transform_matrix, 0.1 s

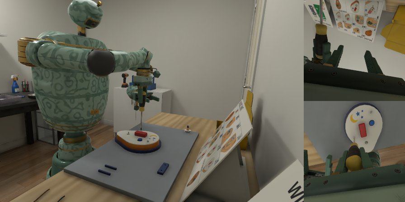R 397 66 982, 1 -1 -100, -2 -100 1, 29. L 406 171 968, 87 -49 -5, 49 87 0, 56. Base. Camera 795 -705 1150, -40 90 -19, 91 42 4
right matrix: 1.000 -0.024 0.007 0.397 -0.024 -1.000 -0.009 0.066 0.007 0.009 -1.000 0.982; gripper: 0.029
left matrix: -0.046 0.490 0.870 0.406 0.029 0.872 -0.489 0.171 -0.998 0.003 -0.055 0.968; gripper: 0.056
base: 0.000 0.000 0.000

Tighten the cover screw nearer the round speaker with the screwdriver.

right matrix: 0.886 0.463 0.010 0.398 0.464 -0.886 -0.005 0.067 0.007 0.009 -1.000 0.982; gripper: 0.019
left matrix: -0.047 0.490 0.870 0.406 0.029 0.872 -0.489 0.171 -0.998 0.003 -0.055 0.968
